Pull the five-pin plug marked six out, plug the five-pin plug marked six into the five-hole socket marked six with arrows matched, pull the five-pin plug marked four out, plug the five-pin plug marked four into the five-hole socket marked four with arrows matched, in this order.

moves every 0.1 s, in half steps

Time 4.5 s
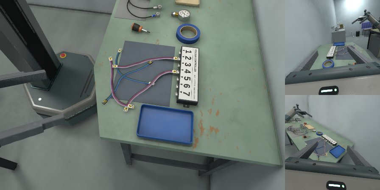C561 R451599304583531547551493414128e345636309 L534611468508514401400503492128e458648534

R499498503500500500460 L499498503
R505502509499500503460
R515508518500502506460
R533516533500506511460
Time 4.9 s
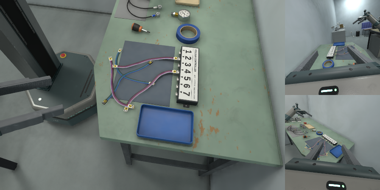C561 R452599305582532547551494414081e345636309 L534611468508515401400503492128e458647534

R549526548498508518460
R568538563497510522477
R578548574498512524500
R586554579499516526500
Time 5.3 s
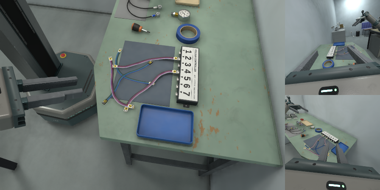C561 R463606315580543542546500411029e347633306 L534611468508515401400503492128e458647534

R588556583499516526500
R590558582498518524500e559472476
R588560583497518522500e577484485
R588560583497520520500e592496494
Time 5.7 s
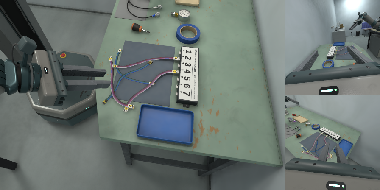C561 R476615327577553535538504408029e355628303 L534611468508515401400503492128e458647534

R588560583496520518500e605510508
R588562583496520518500e617524523
R588564583497520516500
R590564582497522514500
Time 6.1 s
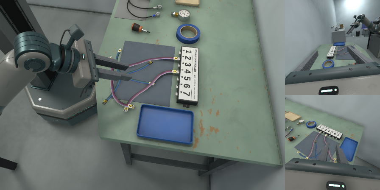C561 R492627341574563524526506404029e372631305 L534611468508515401400503492128e458647534

R589566580497522514500
R587566581496524512500
R586568579496524512500
R584568580495526510500
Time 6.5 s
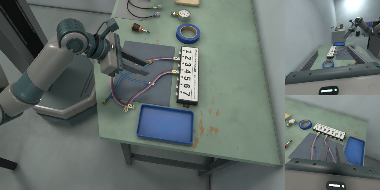C561 R507639354571569514513506401029e391639316 L534611468508515401400503492128e458647534

R584570578495526508500
R581570575494526506500
R577570570494526506500
R570566564493526505500
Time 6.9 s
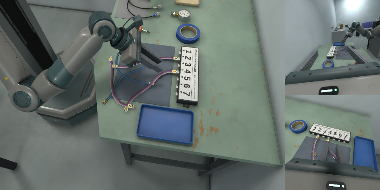C561 R520650365569572501498503400029e407645331 L534611468508515401400503492128e458647534

R564562558492526503500
R551552547494522502500
R539540537496516501500e538502541
R523526523497510499500e526492514
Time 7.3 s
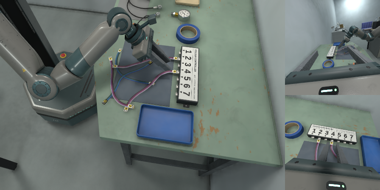C561 R529659373567573491487500401029e416648343 L535611468508514401400503492128e457647534

hold
hold
hold
R500498500500500500500
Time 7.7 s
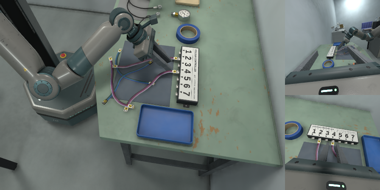C561 R530660374568573490485500401029e417648343 L534611468508514401400503493128e458648534

hold
hold
R506508498
R513520495
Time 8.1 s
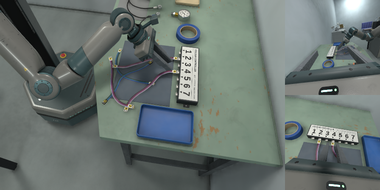C561 R530660374568573490485500401029e417647343 L534611468508514401400503493128e458648534

R521530494
R527536492e508498505
R527534492e510494505
R525530493e510494503
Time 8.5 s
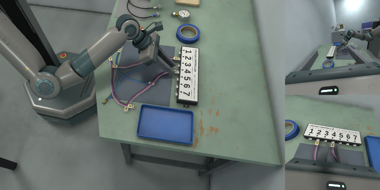C561 R535667373567573490485500401029e418647344 L535611468508514401400503492128e458648534

R518522496e510496503
R512514498
hold
hold
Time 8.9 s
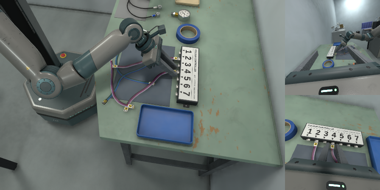C561 R537669372568573490485500401029e419647344 L534611468508514401400503493128e458648534

hold
R498498501500500500472
hold
hold
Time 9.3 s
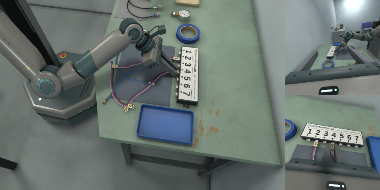C561 R537669372567573489485500401014e419647344 L534611468508514401400503493128e458648534

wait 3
R494498500
R490498502
R484498502
R480496503
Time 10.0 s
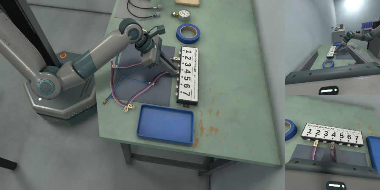C561 R537669372568573489485500401014e419647344 L535611468508514401400503492128e458648534

R480488503501500502500
R483478500
R488464485
R488456468
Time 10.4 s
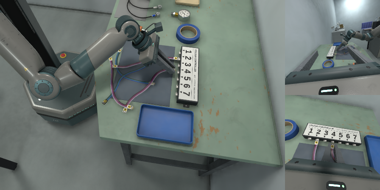C561 R534666372567573490485500401014e418647343 L534611468508514401400503492128e458648534

R485460446
R483474430
R484494421
R487512424
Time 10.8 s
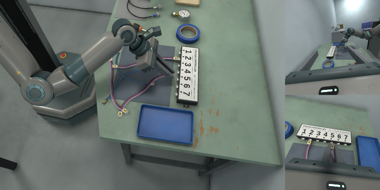C561 R532662361567573490485500401014e415644336 L534611468508514401400503493128e458648534

R492528443
R495538463
R498534484
R502524493
